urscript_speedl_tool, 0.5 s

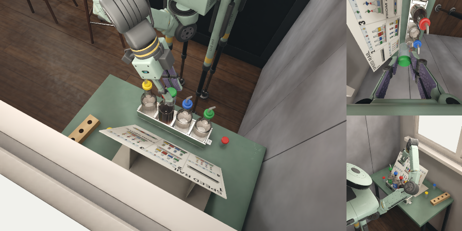R 18 475 308, 39 91 -14, 35 0 94, 30. Base. Camera 847, 5 90 44, 100 -5 0

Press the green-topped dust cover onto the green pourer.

speedl(in_tool([-0.210, 0.082, 0.093, -0.16, -0.02, -0.36]), a=5)
rq_move(255)
set_base([0.000, 0.000, 0.000])
